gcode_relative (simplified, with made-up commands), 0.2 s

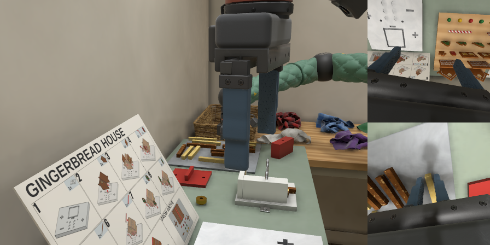R 782 -108 36, 0 0 -100, -12 99 0, 22. L 519 631 347, 0 0 -100, 0 100 0, 110. Base. Camera 436 968 453, 42 -87 -25, -90 -43 -2

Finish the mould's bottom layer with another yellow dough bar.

T1 G91 G1 X0.4 Y0.0 Z-9.5
T2 G91 G1 X0.3 Y-0.1 Z-0.1
